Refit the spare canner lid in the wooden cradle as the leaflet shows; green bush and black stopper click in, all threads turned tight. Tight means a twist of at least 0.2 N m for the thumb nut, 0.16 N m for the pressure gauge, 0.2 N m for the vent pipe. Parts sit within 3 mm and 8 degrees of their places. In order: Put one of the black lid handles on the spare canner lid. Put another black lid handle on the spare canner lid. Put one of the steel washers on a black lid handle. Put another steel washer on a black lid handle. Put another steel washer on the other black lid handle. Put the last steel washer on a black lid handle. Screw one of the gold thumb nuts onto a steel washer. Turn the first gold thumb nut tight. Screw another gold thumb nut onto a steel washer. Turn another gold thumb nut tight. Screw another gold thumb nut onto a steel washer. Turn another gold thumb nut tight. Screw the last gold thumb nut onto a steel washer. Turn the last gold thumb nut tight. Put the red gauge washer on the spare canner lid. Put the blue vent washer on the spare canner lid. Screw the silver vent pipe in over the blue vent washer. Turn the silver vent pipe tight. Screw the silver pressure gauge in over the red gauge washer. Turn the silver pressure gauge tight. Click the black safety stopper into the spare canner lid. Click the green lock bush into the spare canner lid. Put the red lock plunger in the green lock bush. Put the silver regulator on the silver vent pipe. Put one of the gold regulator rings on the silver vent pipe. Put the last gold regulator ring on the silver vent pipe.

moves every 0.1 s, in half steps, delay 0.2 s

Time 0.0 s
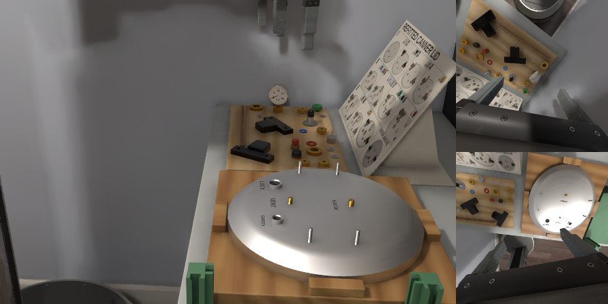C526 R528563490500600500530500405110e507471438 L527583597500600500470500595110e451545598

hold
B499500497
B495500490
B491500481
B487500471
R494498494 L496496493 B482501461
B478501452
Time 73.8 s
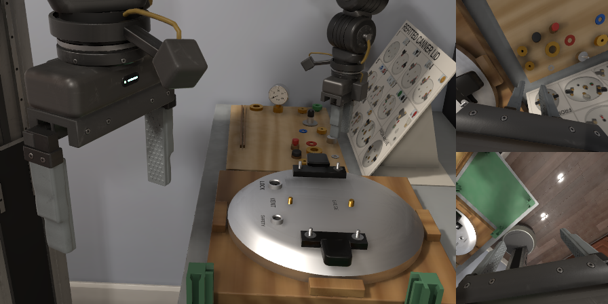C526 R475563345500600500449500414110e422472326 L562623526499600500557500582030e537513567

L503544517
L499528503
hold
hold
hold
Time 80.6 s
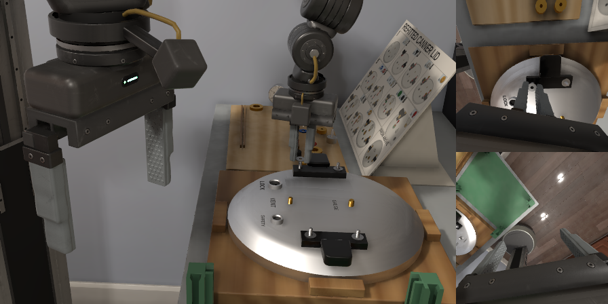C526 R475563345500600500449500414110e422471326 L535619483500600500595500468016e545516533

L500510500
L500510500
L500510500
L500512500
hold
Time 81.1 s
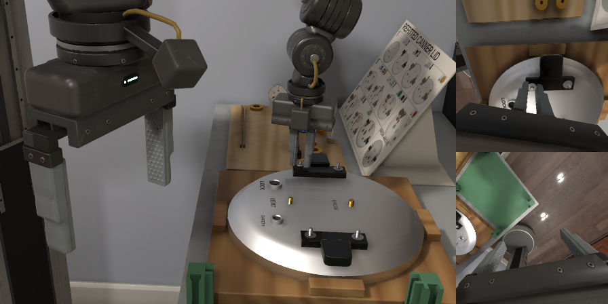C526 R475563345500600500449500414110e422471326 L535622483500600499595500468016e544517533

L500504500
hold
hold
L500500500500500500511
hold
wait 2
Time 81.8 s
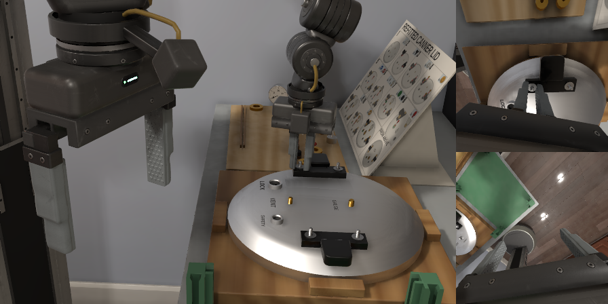C526 R475563345500600500449500414110e422471326 L535622483500600499595500468026e544518533

L498498501
L498486501
L501472502500498500500
L501464506500488500500
L504468518500474500510
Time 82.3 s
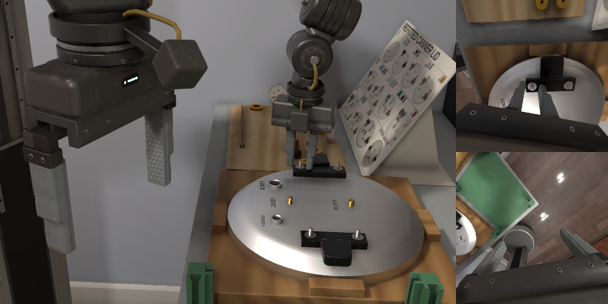C526 R475563345500600500449500414110e422471326 L535619483500600499595500469027e545517534

L510480543500460500500
L515496568501450502500e495488564
L521512600501434502500e486490588
L525520618500422500500
L526530624500416500500
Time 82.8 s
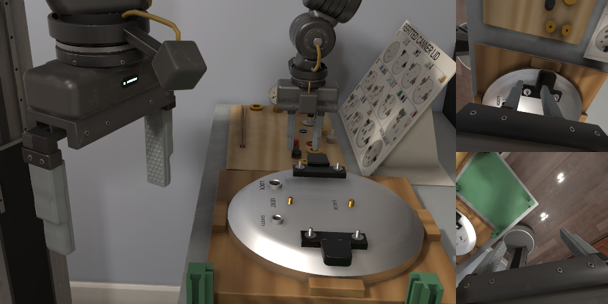C526 R475563345500600500449500414110e422471326 L538616495500600500600500505037e544513547

L527536617500416500500
L521550592500424500500
L514558557500440500500
L505554527500466500500
L502538508500486500500
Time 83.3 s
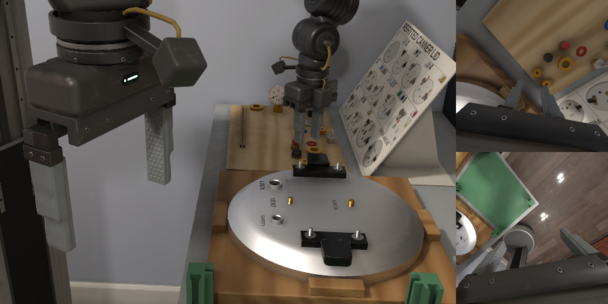C526 R475563346500600500449500414110e422471326 L543627520500600500576500565037e536516566

L500520500
L500506500
hold
hold
hold
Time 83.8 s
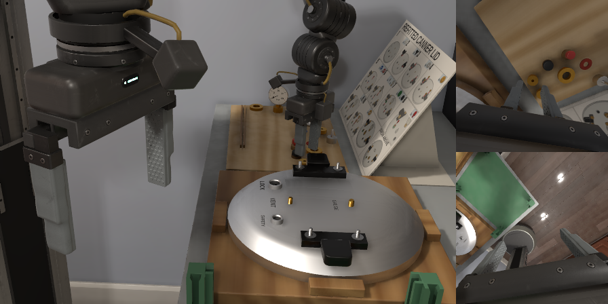C526 R475563345500600500449500414110e422471326 L544632522500600500571500570037e535519565

hold
L499516503
L498530504
L498534504e499516487
L498524501
L500520500
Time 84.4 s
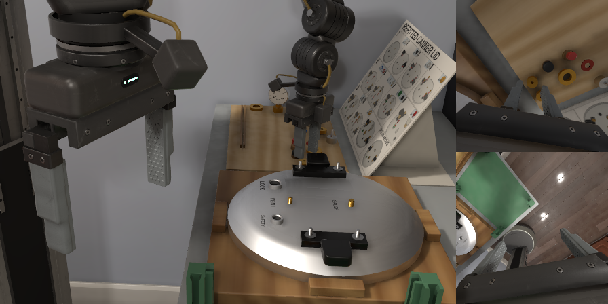C526 R475563345500600500449500414110e422472326 L543636522500600500572500570037e535522564

L500518500
L500512500
hold
hold
L500500500500500500478
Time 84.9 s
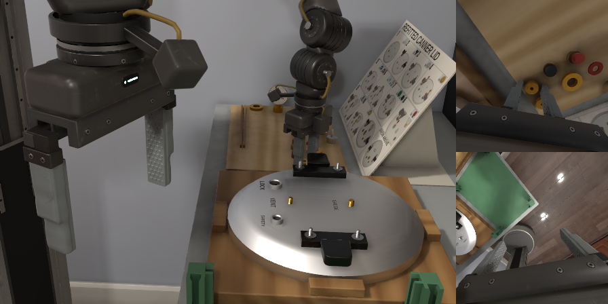C526 R475563345500600500449500414110e422472326 L543640522500600500572500570037e534524562

hold
hold
hold
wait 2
L500486500
L500472500
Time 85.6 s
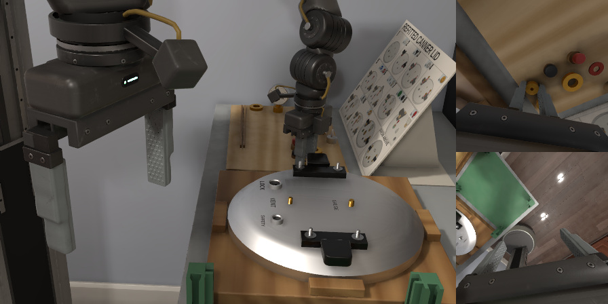C526 R475563345500600500449500414110e422472326 L543640522500600500572500570025e534524562

L500450500
L499434498500498500500
L502418487
L501416471500496500500e517458501
L503428440e526472470
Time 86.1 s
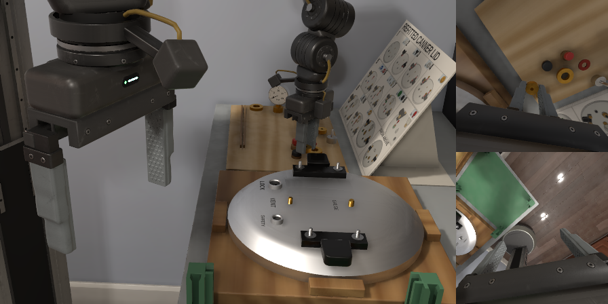C526 R475563345500600500449500414110e422472326 L544625521500600499571500571025e535516567

L506448410e533490435
L509464384501498502500e536506405
L510474370502496499500e533510389
L510478365502496499500e528510380
L508480367500496500500e521508377
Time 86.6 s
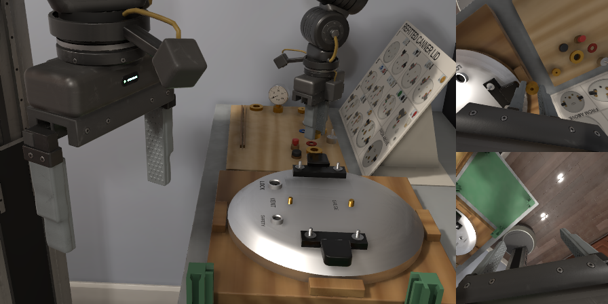C526 R475563345500600500449500414110e422472326 L545615499500600500569500572025e543514551

L507480369500496500500e514504377
L508478367500496500500
L510478365
L510478365500496500500
L510478365499496498500
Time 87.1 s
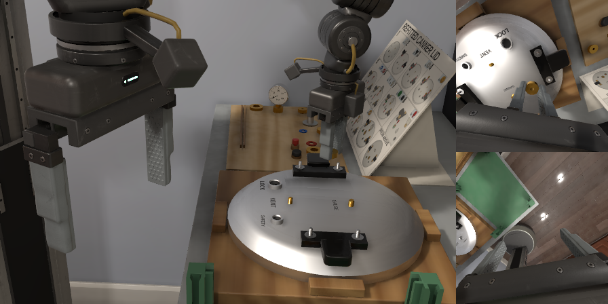C526 R475563345500600500449500414110e422471326 L547609462500600500567500575025e545515520

L508478367499496498500
L508482374
L508488385499498498500
L506502410
L505514431500498500500
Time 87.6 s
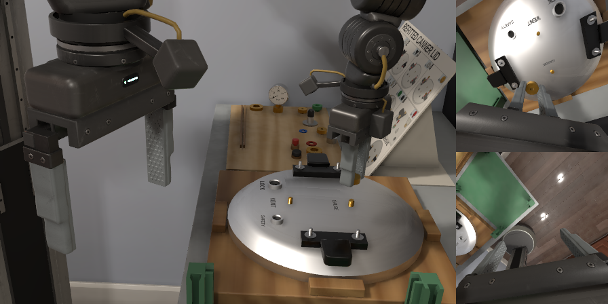C526 R475563345500600500449500414110e422471326 L549605431500600500564500576025e538513488

L505520462
L502520485499498498500
L502514499
L501506502
hold
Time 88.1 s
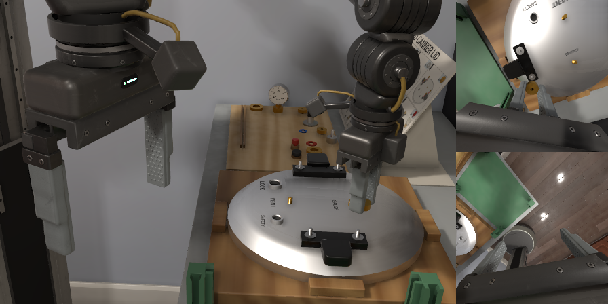C526 R475563345500600500449500414110e422471326 L550609424500600500563500577025e529514475

hold
hold
hold
hold
hold
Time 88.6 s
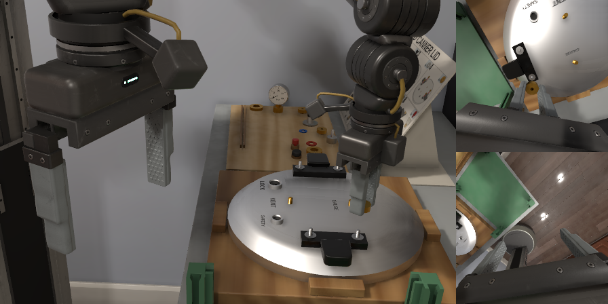C526 R475563345500600500449500414110e422471326 L550609424500600500563500577025e529514475

L498516501
L498534501501500502500
L497540499
L502532499
L500520500
hold
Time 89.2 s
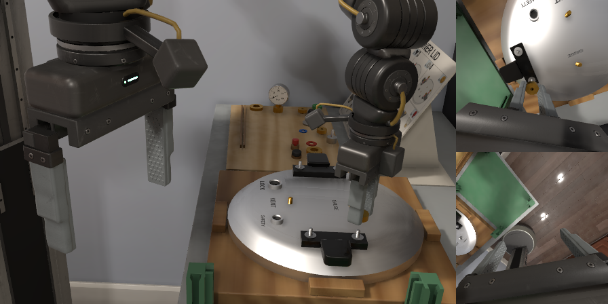C526 R475563345500600500449500414110e422471326 L549616424499600500563500577025e524518471

hold
hold
hold
L500502500
L500506500
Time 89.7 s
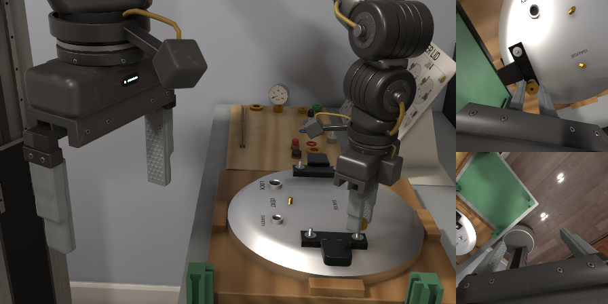C526 R475563345500600500449500414110e422471326 L549617424500600500563500577025e524519471

L500510500
L500512500
L500510500
L500510500
L500508500499500498500
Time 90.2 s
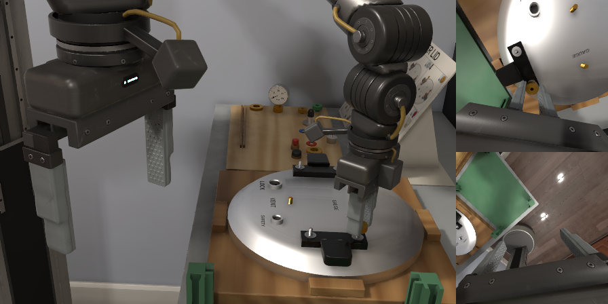C526 R475563345500600500449500414110e422471326 L550619424500600500563500577025e521520468

hold
L500500500500500500500
L500498500
hold
hold
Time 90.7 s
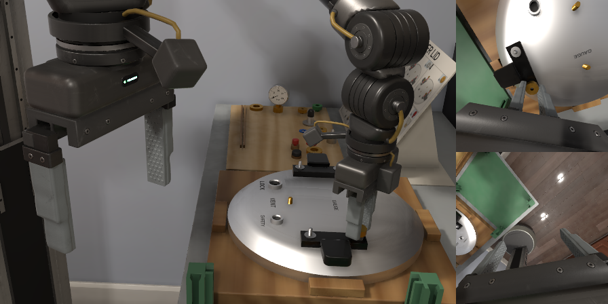C526 R475563345500600500449500414110e422471326 L550620424500600500563500577025e520520468

hold
hold
L499498498500524500500
L499500498499552498500
L499500498499584498500
L499500498500606500500
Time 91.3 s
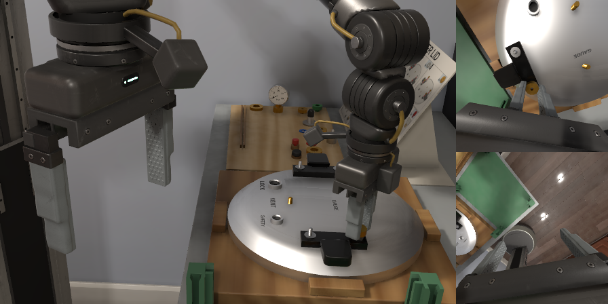C526 R475563345500600500449500414110e422471326 L549620424500600500571500571025e521520469

L499500498500618500500
L499500498500616500500
L499500498500592500500
L499500498500562500500
L499500498500546500500
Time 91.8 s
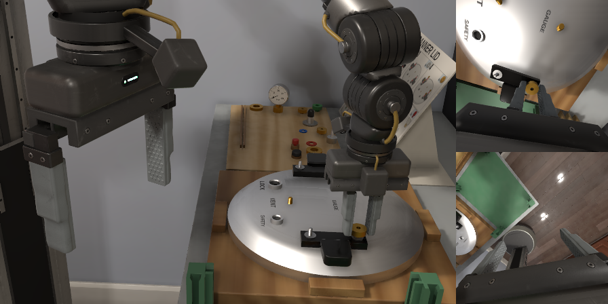C526 R475563345500600500449500414110e422471326 L549620424500600500598500482025e523517469

L499500498500542500500
L499500498500540500500
L499500498500544500500
L499500498500572500500
L499500498500600500500e502496499
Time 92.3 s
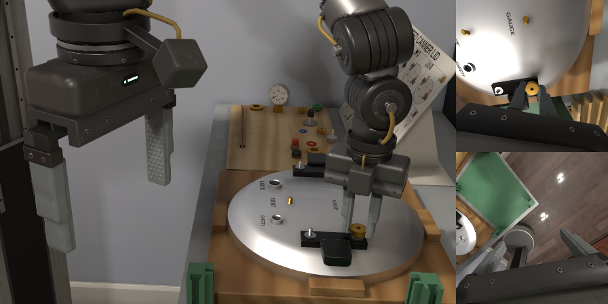C526 R475563345500600500449500414110e422471326 L549620424500600500584500446025e524515469

L499500498500618500500e498502501
L499500498500616500500
L499500498500592500500e499498498
L499500498500562500500
L501500497500544500500
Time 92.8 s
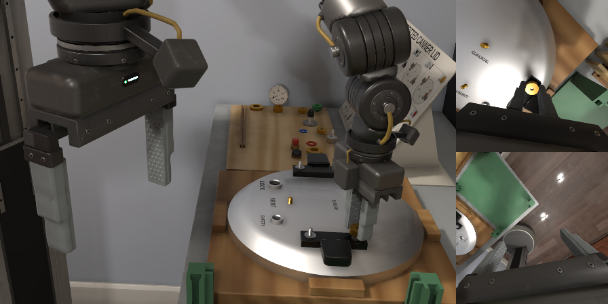C526 R475563345500600500449500414110e422471326 L549620424500600500518500402025e524514469

L501500497500540500500e496504500
L501500497500540500500
L501500497500546500500
L501500497499572498500e501504502
L501500497499600498500
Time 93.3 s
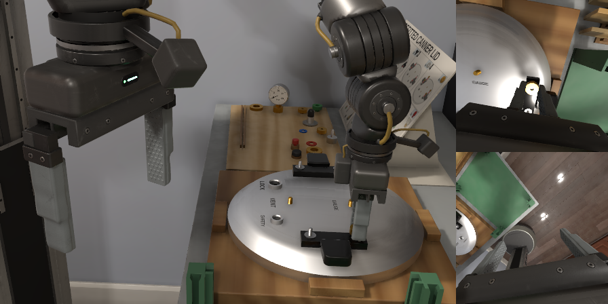C526 R475563345500600500449500414110e422472326 L549620424500600500478500402025e524514468

L501500497500618500500e496504500
L501500497500620500500e497504499
L501500497500622500500e496504500
L501500497500622500500e497500499
L501500497500624500500e497500499
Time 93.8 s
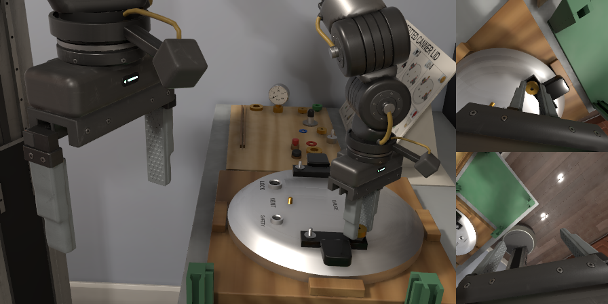C526 R475563345500600500449500414110e422472326 L549620425500600500410500456025e524515469

L499500498500618500500e501500502
L499500498500598500500e499502503
L499500498498574501500
L499500498498542501500
hold
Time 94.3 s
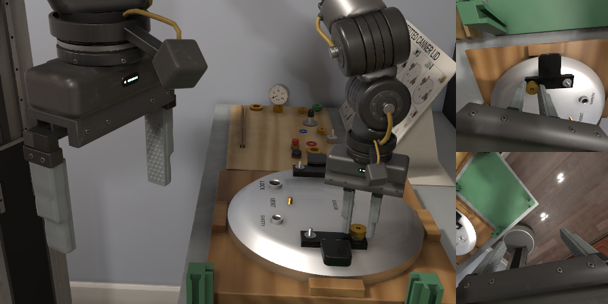C526 R475563345500600500449500414110e422471326 L549620425500600500412500548025e524515469

hold
hold
L499500498500500500510
L499500498500500500509
L499500498500498500500
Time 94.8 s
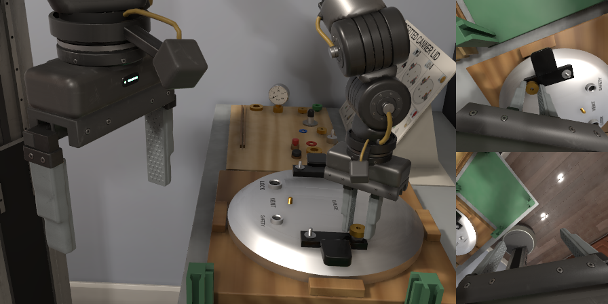C526 R475563345500600500449500414110e422471326 L549620424500600500419500559035e524514469

hold
L501500502500486500500
L501500502500466500500
L501498502500436500500
L500498500500408500500
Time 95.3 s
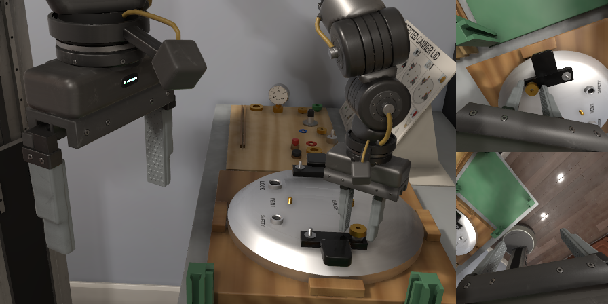C526 R475563345500600500449500414110e422471326 L549620424500600500414500550034e524515468

L501498502500390500500
L499500503500384500500
L501500502500382500500
L498500501500380500500
L500500500500382500500
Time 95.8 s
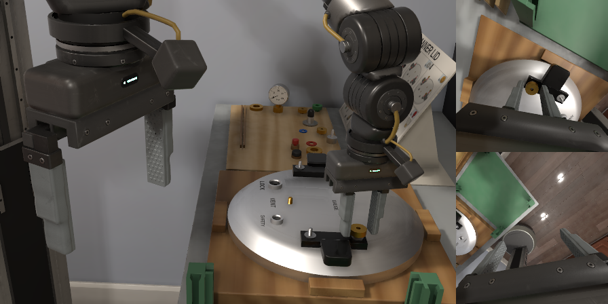C526 R475563345500600500449500414110e422471326 L550620424500600500411500453034e522519469

L500500500500382500500
L500500500500382500500
L500498500500382500500
L499500503500382500500
L500500500500380500500
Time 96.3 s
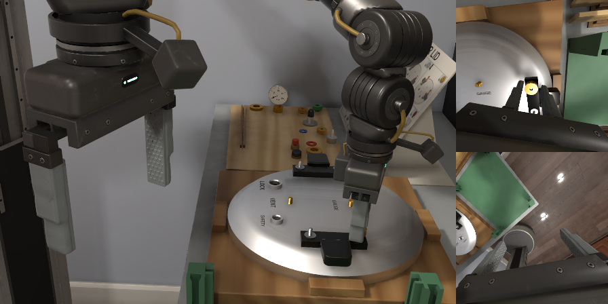C526 R475563345500600500449500414110e422471326 L549620424500600500493500400034e520522469

L500500500500382500500
L498500501500384500500
L499500503500382500500
L500500500500382500500
L500500500500382500500
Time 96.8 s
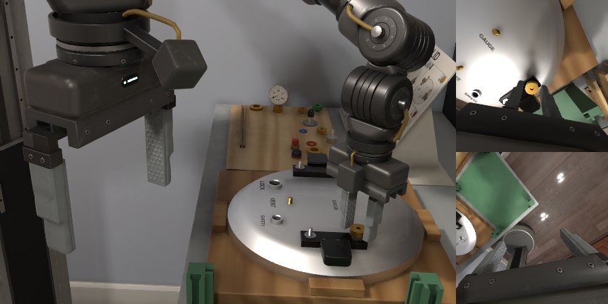C526 R475563345500600500449500414110e422471326 L550620424500600500575500434034e521524471

L500500500500380500500
L500498500498382501500
L500500500498384501500
L498500501500382500500
L500500500500382500500
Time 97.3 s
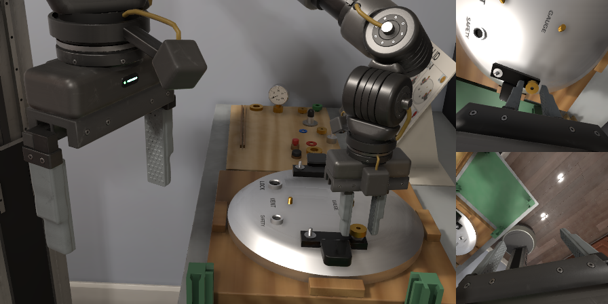C526 R475563345500600500449500414110e422471326 L549620424500600500592500539034e521527474

L500500500500380500500
L500500500500382500500
L500500500500394500500
L498500501500416500500
L500500500500446500481e499502503
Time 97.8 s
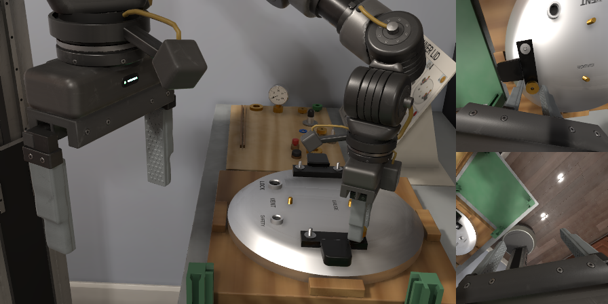C526 R475563345500600500449500414110e422471326 L549620424500600500527500596034e521531477

L500500500500474500500
hold
hold
hold
hold
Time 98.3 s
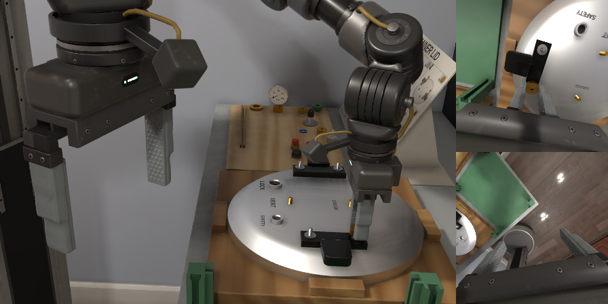C526 R475563345500600500449500414110e422471326 L550620424500600500502500600024e520531477

L499500498500512500500
L499500498500534500500
L499500498500564500500
L499500498500594500500
L499500498498612501500
L500500500500616500500
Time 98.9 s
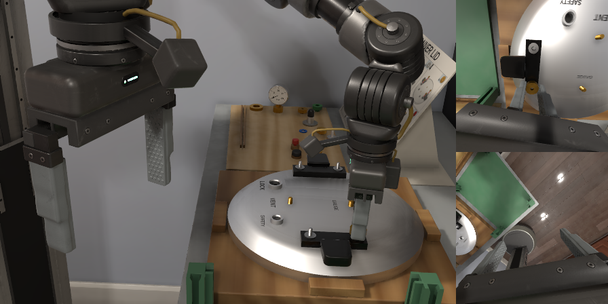C526 R475563345500600500449500414110e422471326 L550620424500600500550500587024e521529476

L500500500500618500500
L500500500500620500500
L500500500500618500500
L500500500500620500500
L500500500500618500500
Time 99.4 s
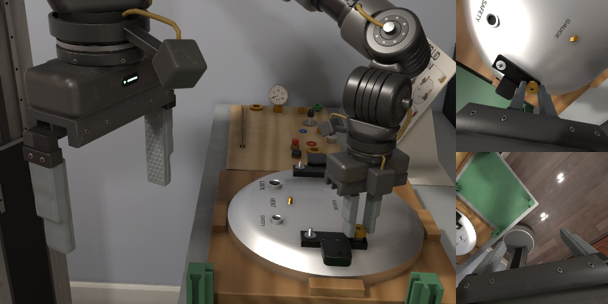C526 R475563345500600500449500414110e422471326 L549620424500600500600500503024e521526473

L500500500500618500500
L500500500500620500500
L500500500500620500500
L500500500500618500500
L500500500499618498500
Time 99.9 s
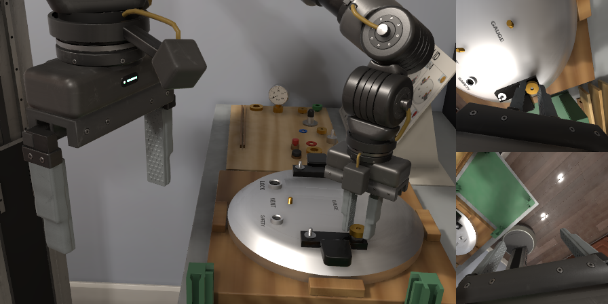C526 R475563345500600500449500414110e422471326 L549620424499600500563500423024e520523470

L500500500499618498500
L500500500499618498500
L502500499500618500500
L502500499500620500500
L501500497499618498500
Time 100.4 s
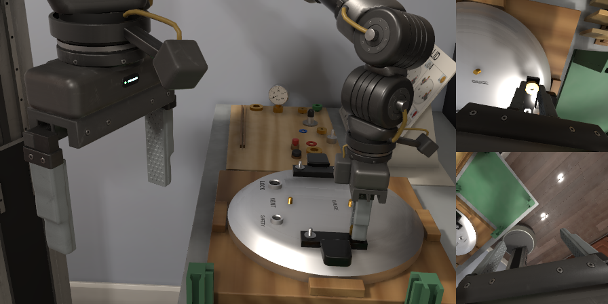C526 R475563345500600500449500414110e422471326 L549620424500600500467500406024e520522469

L501500497499618498500
L501500497500618500500
L501500497500618500500
L501500497499618498500e518480506
L499500498499618498500
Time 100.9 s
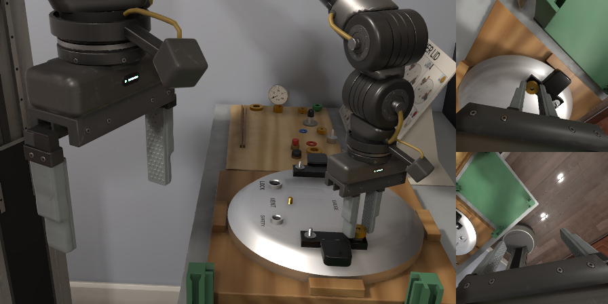C526 R475563345500600500449500414110e422471326 L549620424500600500401500489024e521520468

L500500500500606500500
L500500500500584500500
L500500500500554500500
L500500500500526500500
hold
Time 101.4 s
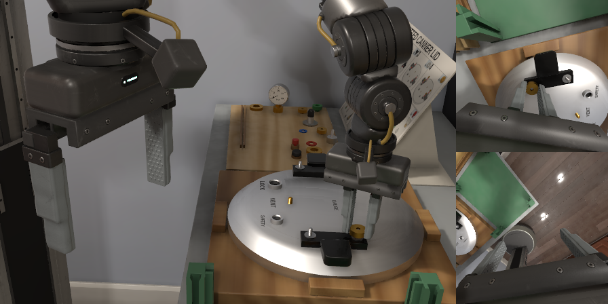C526 R475563345500600500449500414110e422471326 L549620424500600500417500556023e524515469

hold
L500500500500500500510
hold
hold
hold
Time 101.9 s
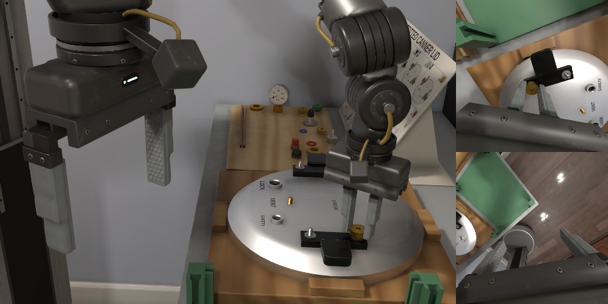C526 R475563345500600500449500414110e422471326 L549620424500600500419500558033e524515469

L501500502500496500500
L501500502500476500500
L500500500500452500500
L500500500500422500500
L500500500500398500500
L501500502500384500500
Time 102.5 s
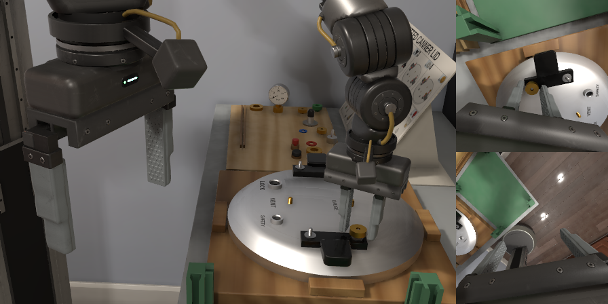C526 R475563345500600500449500414110e422471326 L549620424500600500408500539033e523516469

L501500502500382500500
L499500503500380500500
L498500501500382500500
L500500500500382500500
L500500500501382502500
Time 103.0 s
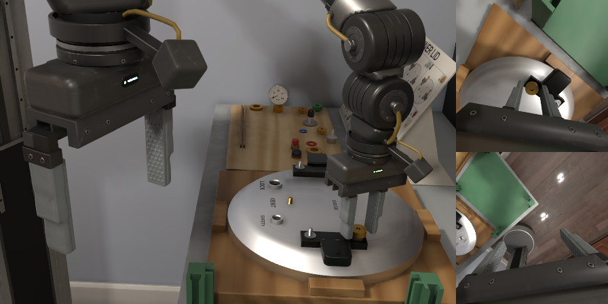C526 R475563345500600500449500414110e422471326 L550620424500600499423500436033e521520470

L500500500500382500500
L498500501500382500500
L500500500500382500500
L501500502500382500500
L498500501500382500500
